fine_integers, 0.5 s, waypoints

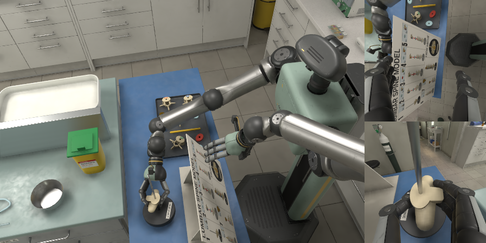R 684 202 100, 13 91 -39, 99 -14 0, 31, tips 0 -23 144, 23 24 145, 0 25 147, -23 24 146. L 395 148 323, 25 -26 -93, -97 -4 -25, 126, tips 0 76 145, 23 -74 147, 0 -74 147, -23 -74 147. Base. Camera 572 718 1274, -3 -61 -79, -99 10 -4
68355,20178,10005,-16157,-14123,-10761,3069,0,-2321,14418,2303,2430,14454,0,2517,14697,-2303,2432,14643,39457,14797,32281,21873,-21735,5734,12610,0,7575,14485,2303,-7410,14652,0,-7410,14652,-2303,-7410,14652,0,0,0

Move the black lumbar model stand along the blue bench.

74107,1632,11424,-16099,-16153,-9885,1564,0,21,13422,2303,2029,14351,0,985,14268,-2303,983,14242,39335,14706,32319,21883,-21754,5732,12610,0,7575,14485,2303,-7410,14652,0,-7410,14652,-2303,-7410,14652,14,15,2
